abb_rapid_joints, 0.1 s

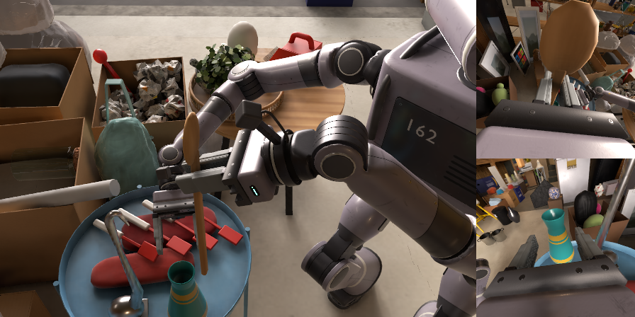R joints 28 61 -42 79 -31 44 -94, 531 -314 704, 56 79 -26, 81 -58 -1, 72. L joints 90 -12 -46 57 -122 61 3, 576 -182 1052, 50 -75 -43, -83 -55 -1, 19. Torso joints 185. Camera 820 164 1499, -49 -51 -70, -72 70 0
T_ROB_R: MoveAbsJ [28.5,60.9,-42.1,79.4,-31.5,43.5,-93.6], vmax, fine, tool0;
T_ROB_R: g_MoveTo 72.3;
T_ROB_L: MoveAbsJ [90.4,-12.4,-45.9,56.8,-121.6,61.4,2.9], vmax, fine, tool0;
T_ROB_L: g_MoveTo 19.3;
Set_torso [185.4];

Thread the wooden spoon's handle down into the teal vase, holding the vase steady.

T_ROB_R: MoveAbsJ [29.5,58.3,-43.9,80.8,-33.8,37.5,-91.5], vmax, fine, tool0;
T_ROB_L: g_MoveTo 0.0;
